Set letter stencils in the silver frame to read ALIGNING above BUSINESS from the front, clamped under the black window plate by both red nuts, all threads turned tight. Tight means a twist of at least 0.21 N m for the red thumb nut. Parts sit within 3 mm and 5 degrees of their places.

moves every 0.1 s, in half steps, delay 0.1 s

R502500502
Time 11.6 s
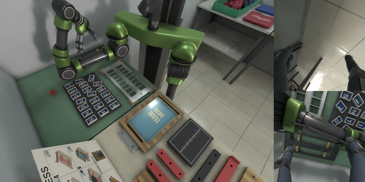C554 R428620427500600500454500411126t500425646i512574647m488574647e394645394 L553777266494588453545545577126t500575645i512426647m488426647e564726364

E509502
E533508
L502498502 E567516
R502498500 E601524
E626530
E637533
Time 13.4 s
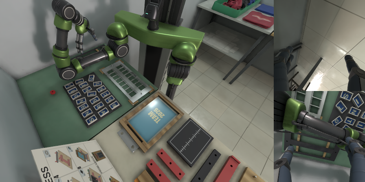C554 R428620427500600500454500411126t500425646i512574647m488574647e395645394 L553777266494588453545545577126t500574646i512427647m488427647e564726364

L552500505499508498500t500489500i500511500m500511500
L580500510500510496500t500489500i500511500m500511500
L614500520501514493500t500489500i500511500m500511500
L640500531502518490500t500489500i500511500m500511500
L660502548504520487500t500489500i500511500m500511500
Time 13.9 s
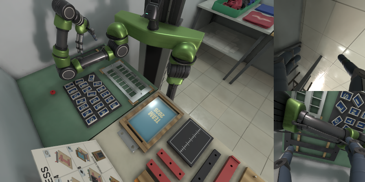C554 R428620427500600500454500411126t500425646i512574647m488574647e395645394 L568777268493588453551543574092t500555646i512446647m488446647e568727366

L668500559506522486500t500489500i500511500m500511500
L669502577510522484500t500489500i500511500m500511500
L663502589512522485500t500497500i500503500m500503500
L656502604517520485500t500488498i500509499m500509499
L645500614519520484500t500497499i500502499m500502499
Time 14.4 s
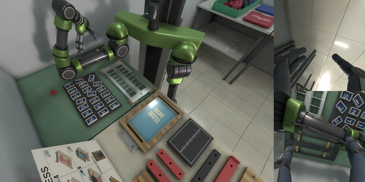C554 R428620427500600500454500411126t500425646i512574647m488574647e395645394 L601778282494591459566534567065t500542646i512459647m488459647e574729376

L635500626523518484500t500487498i500511499m500511499
L627502635526518484500t500503500i500499500m500499500
L615502643529516487500t500504501
L603502650530516489500
L586500652532514492500
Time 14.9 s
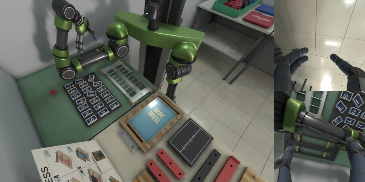C554 R428620427500600500454500411126t500425646i512574647m488574647e395645394 L628778308498597476577517562057t500537645i512464646m488464646e575731386

L573502649533514494500
L556500633529512496500
L540502612526508498500
L525500582520506499500
L515500555513504500500
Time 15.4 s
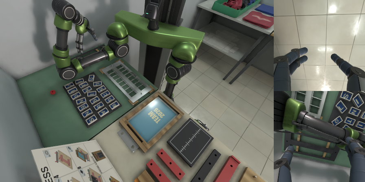C554 R428620427500600500454500411126t500425646i512574647m488574647e395645394 L640779336500600495582503557059t500539646i512462646m488462646e572732394

L509500529
L503500514
hold
hold
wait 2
R501496502 L501496502
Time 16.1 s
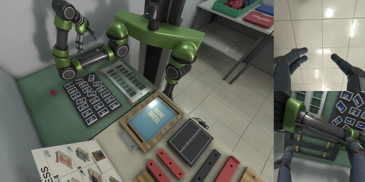C554 R428620427500600500454500411126t500425646i512574647m488574647e395645394 L642779341500600500583500556059t500539646i512462646m488462646e571732396

R501490502e500492500 L501490502e502490499
R501482502e500482500 L501482502e502482499
R501472502e500474500 L500474500e502472499
R502466504e500466500 L500466500e502464499
R501456502e500458500 L500458500e502456499
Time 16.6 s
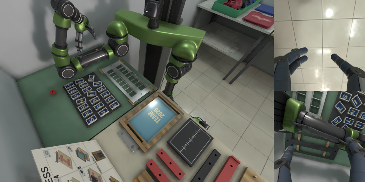C554 R428617427500600500454500411126t500425646i512574647m488574647e395641394 L642775341500600500583500556059t500539646i512462646m488462646e571728396

R501448502e500450500 L500448500e502450499
R501440502e500442500 L501442502e502446499
R501434502e499436498 L501434502e502444499
R501436502e499436498 L501436502e502444499
R501438502e502440499 L500438500e502444499
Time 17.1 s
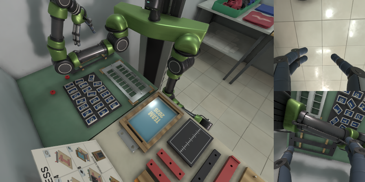C554 R428605427500600500454500411126t500425646i512574647m488574647e395629394 L642763342500600500583500556059t500539646i512462646m488462646e571717396

R501444502e502444499 L500442500e502444499
R501442502e502442499 L500442500e502444499
R502446504e502446499 L501446502e502444499
R502444504e500446500 L501446502e502444499
R502444504e502446499 L501444502e502444499
